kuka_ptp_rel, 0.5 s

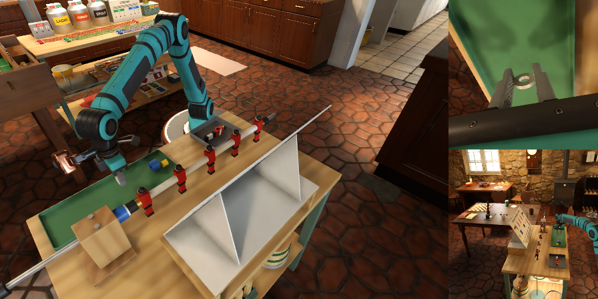R joints 13 22 83 0 75 32, 849 -185 49, 0 0 -100, 71 71 0, 29. Base. Camera 1394 176 672, -75 -2 -66, -2 100 0

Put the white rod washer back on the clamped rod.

PTP_REL {A1 -6.44, A2 -8.38, A3 9.91, A4 -0.02, A5 -1.51, A6 6.44}
GRIP(17.0)
